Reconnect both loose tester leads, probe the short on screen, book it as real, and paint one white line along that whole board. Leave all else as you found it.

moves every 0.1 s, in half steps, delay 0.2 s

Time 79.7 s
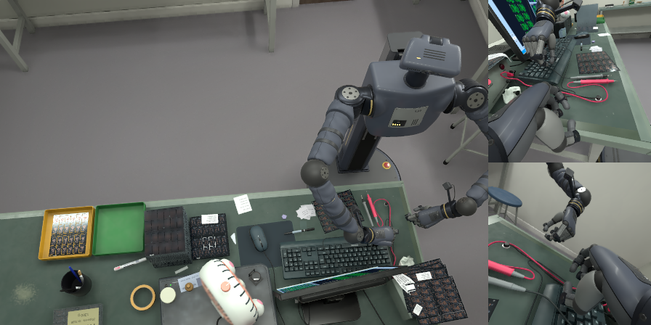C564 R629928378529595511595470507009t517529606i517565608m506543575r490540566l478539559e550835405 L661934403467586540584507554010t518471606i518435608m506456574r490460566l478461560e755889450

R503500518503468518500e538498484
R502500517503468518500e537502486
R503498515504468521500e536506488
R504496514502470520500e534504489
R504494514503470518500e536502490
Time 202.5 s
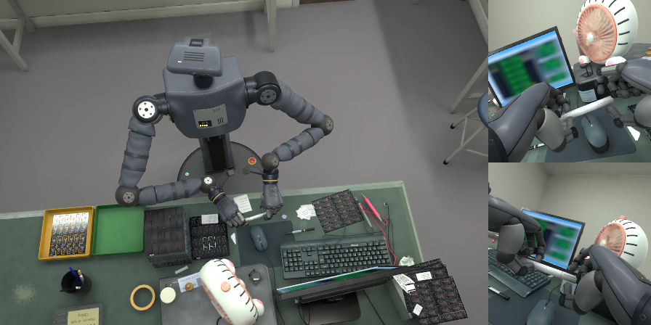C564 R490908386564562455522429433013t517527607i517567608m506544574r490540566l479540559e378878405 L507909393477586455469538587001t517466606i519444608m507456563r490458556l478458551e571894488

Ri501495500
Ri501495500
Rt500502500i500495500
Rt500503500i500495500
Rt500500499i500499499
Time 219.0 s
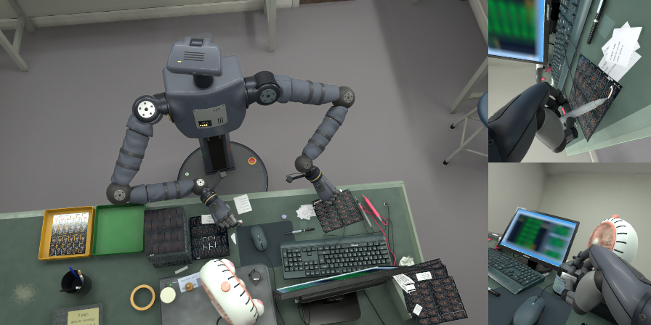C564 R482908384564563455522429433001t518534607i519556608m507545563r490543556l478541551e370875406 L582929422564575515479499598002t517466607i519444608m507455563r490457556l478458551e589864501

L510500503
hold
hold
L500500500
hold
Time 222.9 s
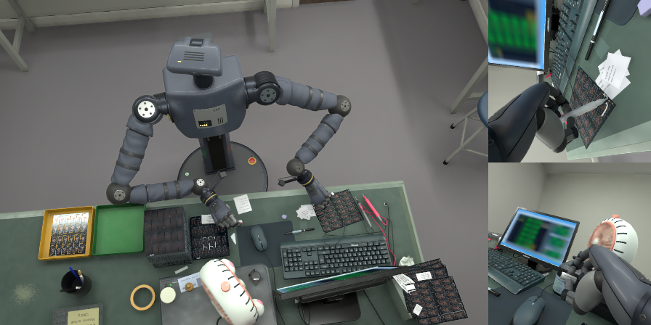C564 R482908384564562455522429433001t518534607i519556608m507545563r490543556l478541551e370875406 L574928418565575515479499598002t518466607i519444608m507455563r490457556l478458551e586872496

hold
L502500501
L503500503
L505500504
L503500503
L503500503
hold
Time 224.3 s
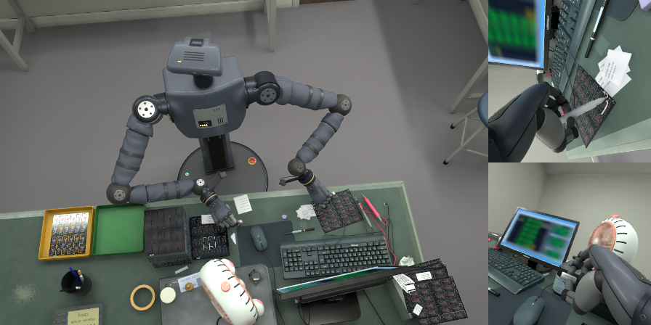C564 R482908384564563455522429433001t518534607i519556608m507545563r490543556l478541551e370875406 L575929418565575515479499598002t518466607i519444608m507455563r490457556l478458551e586871497

L507502503
L509502505
L509500505
hold
Rt499504498
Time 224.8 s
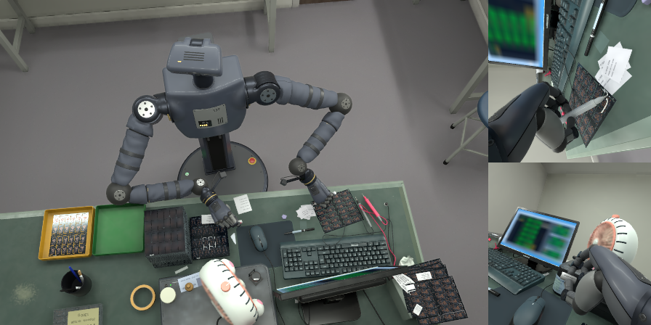C564 R482908384564563455522429433001t518534607i519556608m507545563r490543556l478541551e370875406 L576929419565575515479499598002t518466607i519444608m507455563r490457556l478458551e586870498

hold
hold
L498500499
L496498499
L494494498
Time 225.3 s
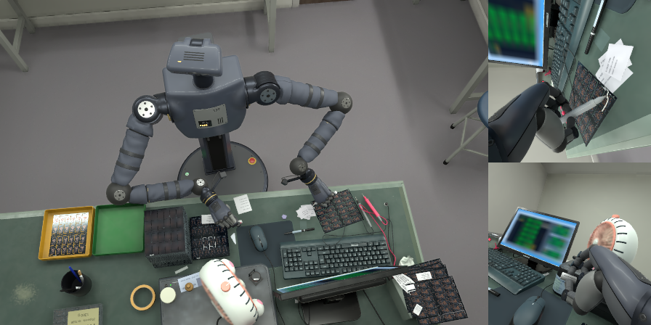C564 R482908384564563455522429433001t517534607i519556608m507545563r490543556l478541551e370875406 L577929419565575515479499598002t518466607i519444608m507455563r490457556l478458551e587869498

L493488497
L491478498496500505500
L487466497494502511500
L476456491490502515500t500495497
L463452486485502522500e509474502
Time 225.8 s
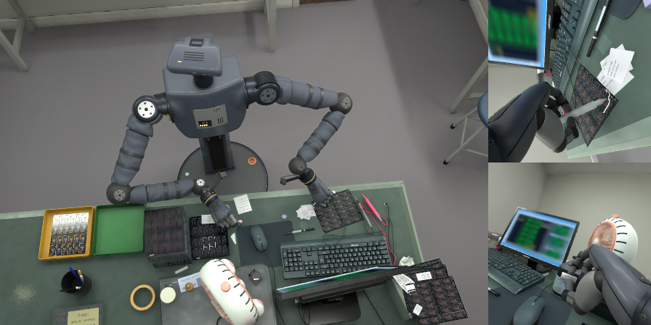C564 R482908384564563455522429433001t517534607i519556608m507545563r490543556l478541551e370875406 L575927419564576514479499598002t518466607i519444608m507455563r490457556l478458551e587869498

R500500500 L452464480481502526500e507480498
L445478476482502529500e501498496
L440486475481502531500e497508495
L439488474481502531500
L440490475481504531500
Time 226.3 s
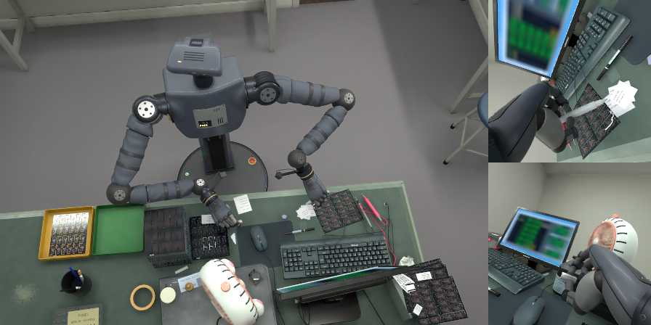C564 R482908384564563455522429433001t517534607i519556608m507545563r490543556l478541551e370875406 L564918414547588502480508598002t518466606i519444608m507455563r490457556l478458551e588864498

L440490475479504529500
L440488475479502529500
L442488474481502531500
L443490475481502531500
L440490475479502529500
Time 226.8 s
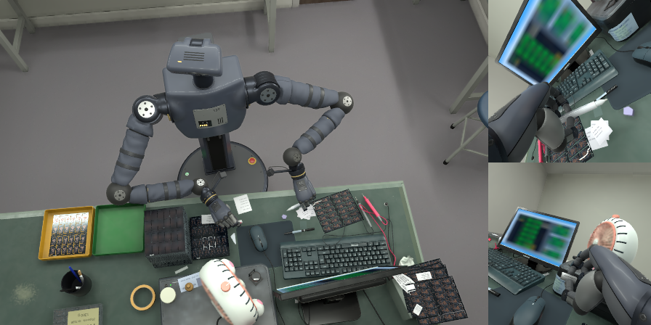C564 R482908384564562455522429433001t517534607i519556608m507545563r490543556l478541551e370875406 L546915407520597484478521595002t518466606i519444608m507455563r490457556l478458551e587868497

L439490474479504529500
L438490475480504528500
L438492475481502526500
L435494479486502524500e474546484
L434496480485502522500e469546481
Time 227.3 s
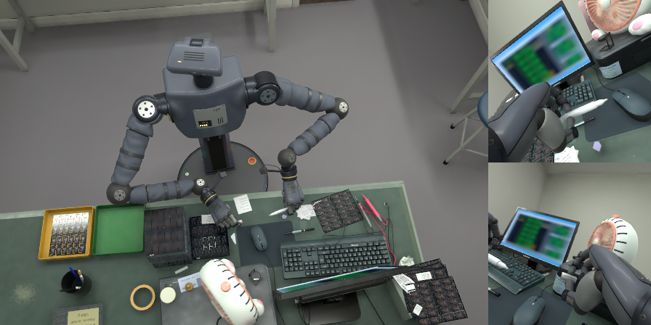C564 R482908384564563455522429433001t517534607i519556608m507545563r490543556l478541551e370875406 L529912399493594466474531591002t518466606i519444608m507455563r490457556l478458551e583877496

L435496481488502518500
L446498485490502515500
Rt501504498i501494496 L460498489492500509500
L479500494496500505500
hold
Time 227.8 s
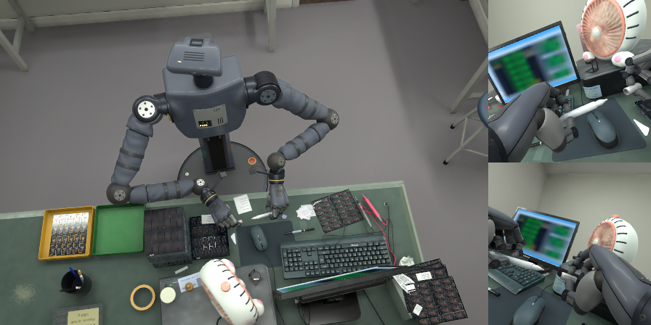C564 R482908384564563455522429433001t517534607i519556608m507545563r490543556l478541551e370875406 L512910393475586455469537588002t518466606i519444608m507455563r490457556l478458551e575890491

hold
hold
hold
R504500501 L497500500
R510500503 L493500499
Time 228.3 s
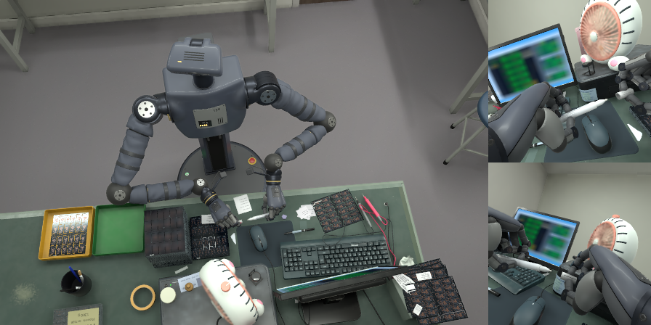C564 R483908384564563455522429433001t518534607i519556608m507545563r490543556l478541551e370875406 L509910392474585454468537587002t518466606i519444608m507455563r490457556l478458551e573892490

R515500504 L490500500
R513500503 L491500498
R512500502 L491498498
R510500503 L491498498
R507500503 L494498498
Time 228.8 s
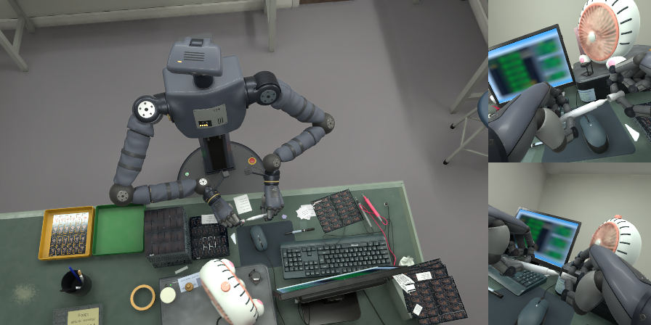C564 R485908384564562455522429433001t518534607i519556608m507545563r490543556l478541551e372876406 L507911392474585454468537587002t518466606i519444608m507455563r490457556l478458551e572893489

R506502502 L496500499
L496500499
R503500503
hold
hold
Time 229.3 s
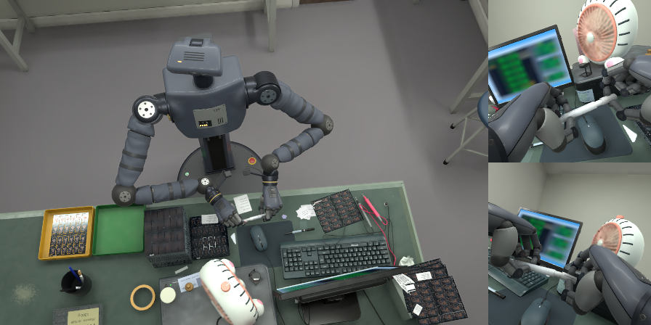C564 R487908385564562455522429433001t518534607i519556608m507545563r490543556l478541551e374877406 L506910392474585454468537587002t518466606i519444608m507455563r490457556l478458551e570895488

hold
R502498501t501507497i502492495 Lt500492497i502508496
R504498501t501509496i502491494 Lt500490495i502509494
R506498502
R506498502t501510496i502490494 Li501510494
R506498502i502490494
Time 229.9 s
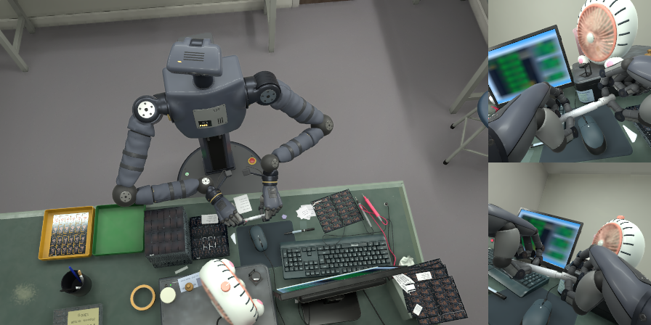C564 R488908385564563455522429433001t518534606i519556608m507545563r490543556l478541551e375877405 L506910392474585454468537587001t517466606i520444608m507455563r490457556l478458551e570895488

R507500501
R509502502
R507502503
R507500503
R507500503t504511495
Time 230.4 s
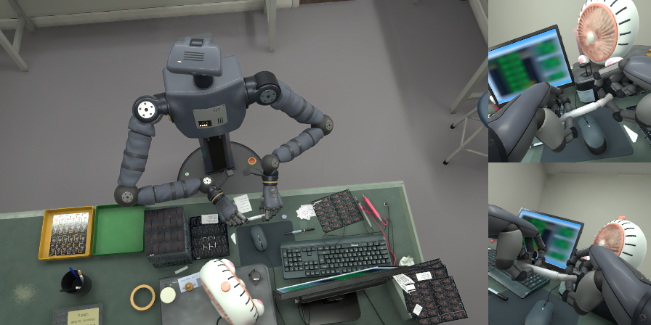C564 R489908386564562455522429433001t515534607i523555607m507545563r490543556l478541551e377878405 L506910392474585454468537587001t517466606i521444608m507455563r490457556l478458551e570895488

hold
hold
Rt505511494 Lt503490496
hold
hold
